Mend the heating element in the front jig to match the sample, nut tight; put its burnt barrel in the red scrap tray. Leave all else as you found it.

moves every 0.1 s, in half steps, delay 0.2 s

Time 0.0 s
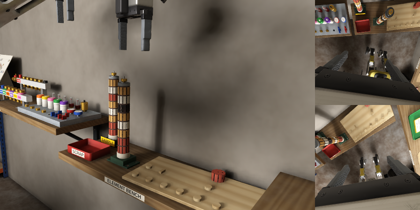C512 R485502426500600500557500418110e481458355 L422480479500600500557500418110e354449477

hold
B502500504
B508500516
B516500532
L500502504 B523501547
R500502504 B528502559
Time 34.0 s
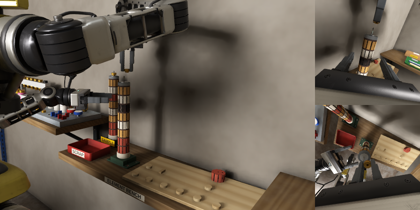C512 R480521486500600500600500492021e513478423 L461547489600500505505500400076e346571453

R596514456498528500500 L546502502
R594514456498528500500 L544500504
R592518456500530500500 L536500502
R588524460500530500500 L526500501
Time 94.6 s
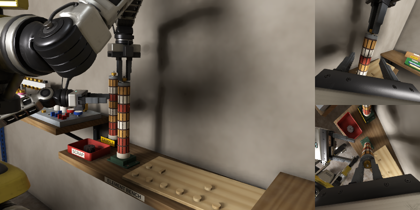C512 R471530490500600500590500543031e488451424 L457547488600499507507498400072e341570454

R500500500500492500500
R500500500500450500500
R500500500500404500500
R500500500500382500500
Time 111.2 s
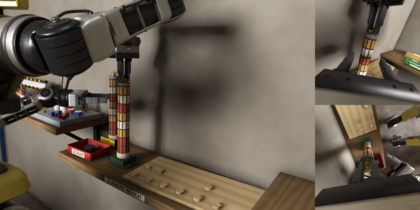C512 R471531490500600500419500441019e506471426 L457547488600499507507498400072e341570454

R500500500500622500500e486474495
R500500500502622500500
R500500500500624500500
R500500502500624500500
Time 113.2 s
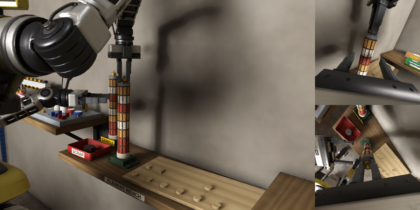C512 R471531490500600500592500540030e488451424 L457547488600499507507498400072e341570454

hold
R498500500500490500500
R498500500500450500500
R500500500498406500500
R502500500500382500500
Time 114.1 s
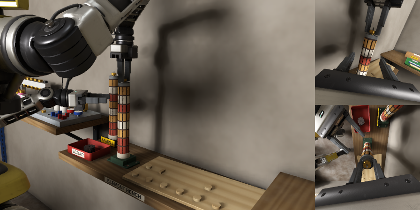C512 R471531490500600500524500597030e496458425 L457547488600499507507498400072e341570454

R500500500500378500500
R500500500500378500500
R500500500500378500500
R500500500500378500500
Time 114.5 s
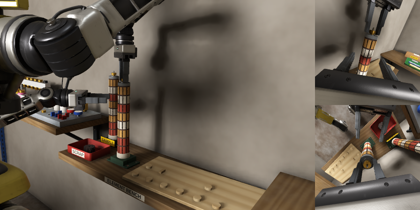C512 R471531490500600499439500579030e501463425 L457547488600499507507498400072e341570454

R500500500500378500500e514520503
R500500500500378500500
R498500500500378500500
R500502500500378500500
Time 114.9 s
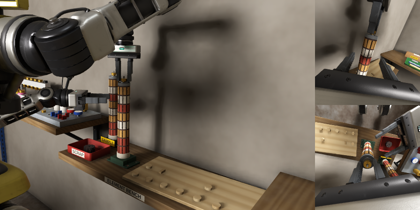C512 R471531490500600500400500502030e504468426 L457547488600499507507498400072e341570454

R500500500500378500500e510518502
R500500500500378500500
R500500500500378500500
R500502500498378500500
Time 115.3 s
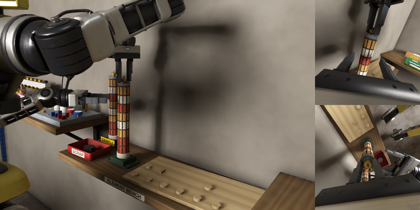C512 R471531490501600500436501423030e507472427 L457547488600499507507498400072e341570454

R500502500498378500500e504516502
R500500500500378500500
R500498500500378500500
R500500500500378500500
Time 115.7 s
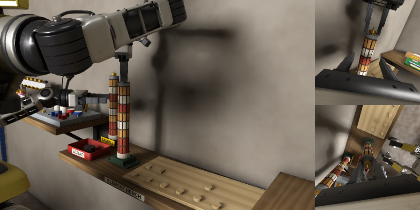C512 R471531490500600500531500405030e508477427 L457547488600499507507498400072e341570454

R500500500500384500500e504512502
R500500500500416500500
R500500500500450500470
R500502500500478500500
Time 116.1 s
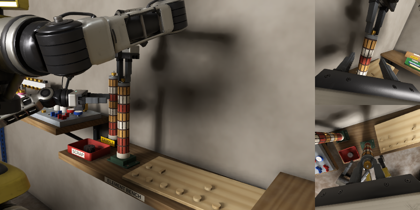C512 R471531490500600500587500451030e509479428 L457547488600499507507498400072e341570454

hold
hold
R500500500500508500500
R500500500500546500500
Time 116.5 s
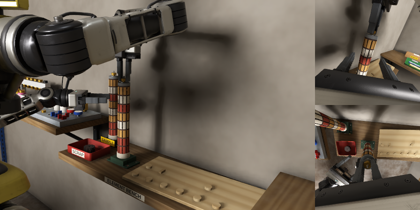C512 R471531490500600501593500464019e509480428 L457547488600499507507498400072e341570454

R500500500500590500500
R500500500500610500500
R500500500500614500500e494480498
R500500500500614500500
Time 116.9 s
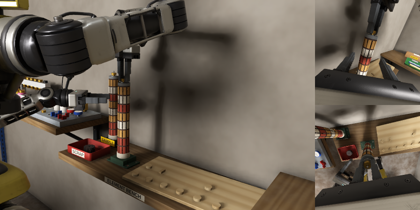C512 R471531490500600500562500421019e509478428 L457547488600499507507498400072e341570454

R500500500500616500500
R500500502500616500500
R500500502500614500500e492480496
R500500500500614500500
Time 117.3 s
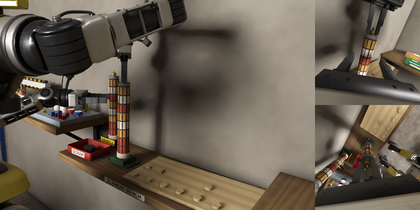C512 R471531490500600500493500400019e507475427 L457547488600499507507498400072e341570454

R500500500502616500500
R500500500502616500500
R500500502502614500500e488476495
R500500502500614500500
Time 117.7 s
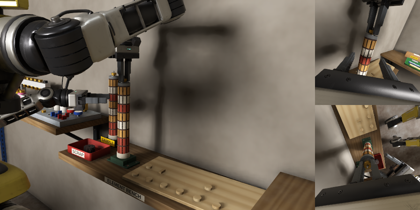C512 R471531489500600500421500439019e506471427 L457547488600499507507498400072e341570454

R500500502500616500500
R500500500500616500500
R500500500500614500500
R500500500500614500500e482472495
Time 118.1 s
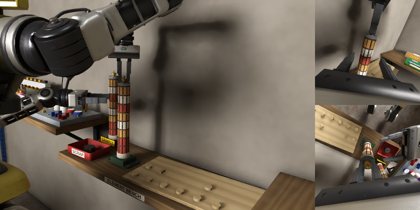C512 R471531490500600499402500518019e503466426 L457547488600499507507498400072e341570454

R500500500500614500500
R500500500500616500500
R500500502500616500500
R500500502500614500500
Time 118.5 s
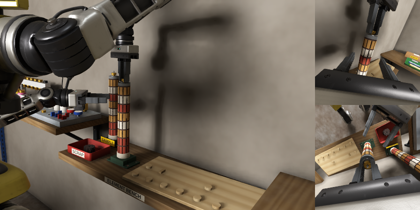C512 R471531490500600500448500585019e499461425 L457547488600499507507498400072e341570454

R500500500500612498500
R500500500500604498500
R502500500500592500500
R502500500500578500500
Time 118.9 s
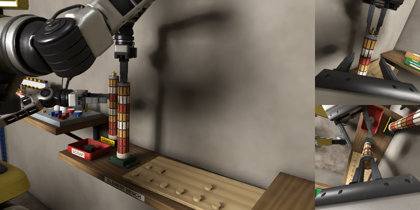C512 R471531490500600500535500594019e495456425 L457547488600499507507498400072e341570454

R500500500500568500500e476480499
R500500500500556500500
R500500500500546500500
R500500500500528500500
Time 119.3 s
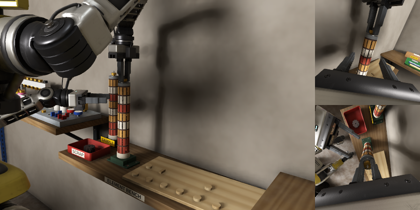C512 R471531490500600500576500565019e491453424 L457547488600499507507498400072e341570454

hold
hold
R502500500500500500537
hold
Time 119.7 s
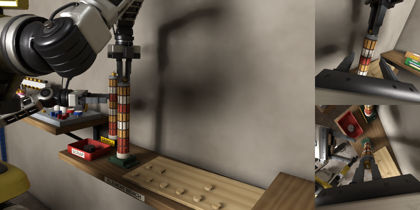C512 R471531490500600500583500556019e490452424 L457547488600499507507498400072e341570454

hold
hold
hold
R498490500 L496500500
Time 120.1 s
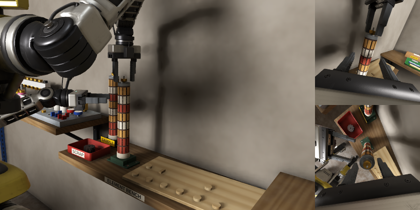C512 R471531490500600500583500556056e490452424 L457547488600499507507498400072e341570454

R498478500 L490500500
R500458498 L478500499e480496493
R500444492 L466500498e466492492
R501442474 L456500496e454486492
R502450454 L450500496e448480492
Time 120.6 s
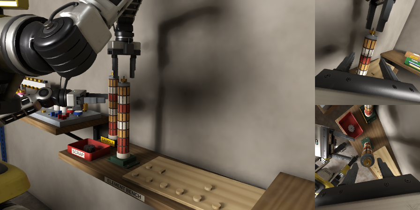C512 R471525489500600500583500556056e489449421 L453547488600499507507498400072e336569452

R505460438 L452498498e450478490
R505470432 L456500498e457480488
R503480442 L468500499
R502488460 L478500499
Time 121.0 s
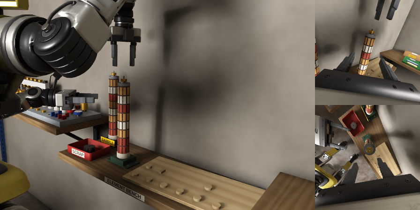C512 R472514477500600501583500556056e492443409 L442547487600499507507498400072e326565450

R501494482
hold
L500500500
hold
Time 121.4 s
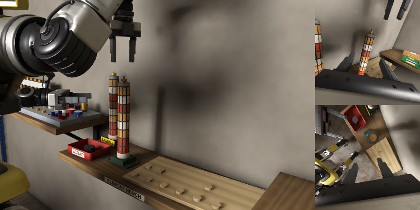C512 R472512472500600500583500556056e493441404 L439547487600499507507498400072e323563449

hold
hold
hold
hold
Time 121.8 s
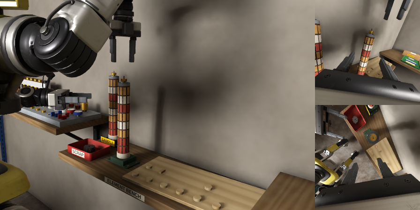C512 R472512472500600500583500556056e493441405 L439547487600499507507498400072e323563449

hold
hold
hold
hold
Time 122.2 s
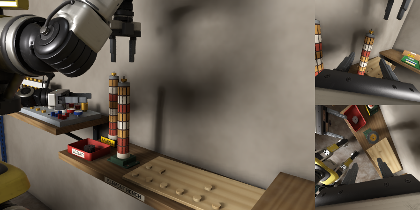C512 R472512472500600500583500556056e493441405 L439547487600499507507498400072e323563449

done
